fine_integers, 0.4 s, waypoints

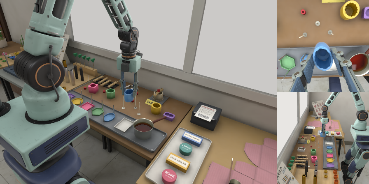R 410 -46 156, 1 -1 -100, 23 -97 1, 44. Base. Camera -229 -519 634, 72 47 -52, 56 -83 3
40988,-4551,15555,31079,3682,122,4418,0,0,0

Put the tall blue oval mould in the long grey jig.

34832,935,14555,31368,740,22,4037,3,-13,2
